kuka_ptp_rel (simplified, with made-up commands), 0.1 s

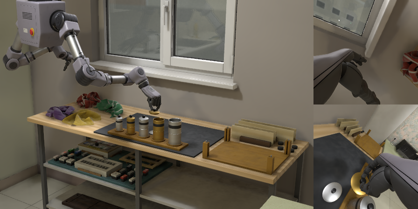R joints -13 41 96 3 -74 82, 373 -589 183, 0 0 -100, 34 -94 0, 4, tips 15 33 123, 22 59 125, 5 45 63, -12 43 55, -28 40 51. L joints -22 24 139 155 72 -163, 380 338 285, 21 55 -81, -94 -10 -31, 96, tips 15 12 123, 26 -105 124, 5 -106 125, -16 -106 122, -40 -102 103. Torso joints 646. Base. Camera -1298 -2534 970, 63 72 -28, 76 -65 1

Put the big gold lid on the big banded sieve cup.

R: PTP_REL {A1 -3.07, A2 4.35, A3 0.16, A4 3.18, A5 2.28, A6 2.60}
R: GRIP(0.0)
L: PTP_REL {A1 -0.06, A2 -0.03, A3 0.03, A4 -0.03, A5 -0.01, A6 0.00}
